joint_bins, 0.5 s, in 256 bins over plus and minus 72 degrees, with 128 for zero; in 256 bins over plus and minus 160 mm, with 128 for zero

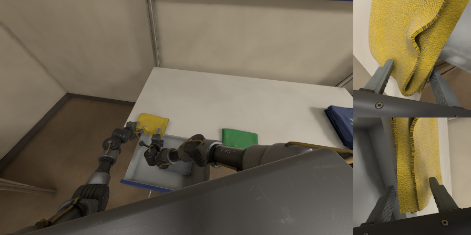R joints 39 -12 -121 39 29 -76 15, 556 -6 823, 86 -30 -41, 39 -13 91, 57. L joints 19 4 -15 65 -18 -36 -82, 640 134 830, 63 -30 -72, -65 30 -70, 62. Torso joints 917. Base. Head -14 54. Camera 121 -18 1603, 56 -14 -81, -25 -97 0

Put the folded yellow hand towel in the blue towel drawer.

126 126 128 123 126 131 130 109 128 128 127 125 129 132 127 127 128 128 128 128 128 128
